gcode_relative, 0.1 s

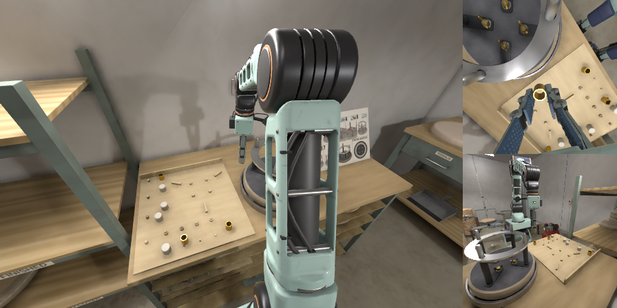R 524 -109 237, 0 1 -100, -92 38 0, 25. Base. Camera 2 108 680, 75 -25 -61, -31 -95 0

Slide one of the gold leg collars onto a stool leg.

G91 G1 X11.8 Y-15.7 Z15.0 A0.0 B0.0 C0.0 S0.0
